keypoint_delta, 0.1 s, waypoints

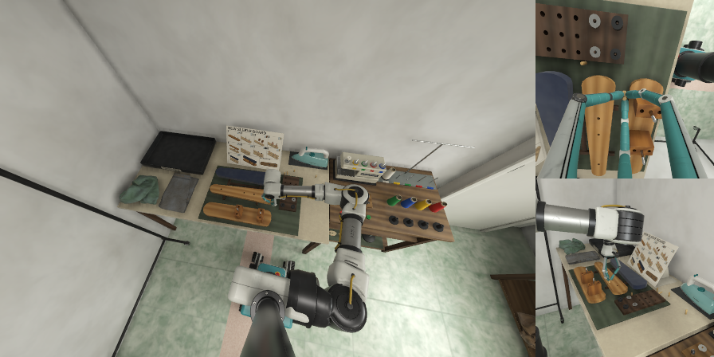R 17 1051 428, -1 100 -2, -56 -2 -83, 4, tips 0 -8 199, 7 4 199, -8 5 199. Base. Camera 1993, 0 87 49, 100 0 0

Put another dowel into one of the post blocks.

R450490470502500504498500496t500513495i483489493m517490493 B500501500
